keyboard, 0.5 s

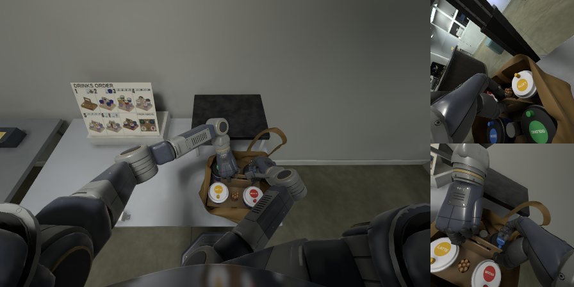R 157 637 279, -21 98 3, 8 -1 100, 36, tips 15 21 124, 24 72 125, 6 73 125, -10 40 66, -21 39 59. L 52 688 290, 22 98 3, -14 0 99, 0, tips 12 -39 124, 23 -49 125, 6 -53 125, -10 -43 56, -22 -42 51. Base. Head 0 56. Camera 883, 0 83 56, 100 0 0

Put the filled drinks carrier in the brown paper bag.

R> a1 f4 w4 e1 L> index 1 -3 1
